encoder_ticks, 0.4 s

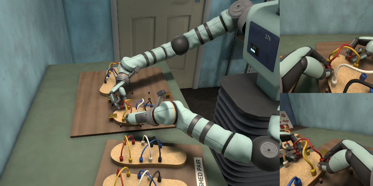R joints 61 24 -39 50 118 -51 6, 636 -17 45, -24 74 -63, 92 37 8, 1, tips 16 29 104, 13 48 105, 5 38 53. L joints 47 39 -45 92 45 -44 97, 601 65 47, 14 -72 -68, -98 -18 -1, 0, tips 14 -32 104, 13 -50 105, 5 -38 53. Torso joints 221. Base. Camera 650 758 632, -10 -82 -56, -99 12 0
2737,2325,1604,2618,3392,1462,2121,1,16,29,104,13,48,105,5,38,53,2583,2492,1538,3099,2557,1543,3147,0,14,-32,104,13,-50,105,5,-38,53,221,0,0,2048

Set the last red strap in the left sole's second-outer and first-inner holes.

2738,2325,1603,2617,3391,1461,2122,0,16,29,104,13,48,105,5,37,53,2583,2492,1538,3098,2559,1541,3147,0,14,-31,104,13,-50,105,5,-38,53,220,0,0,2048
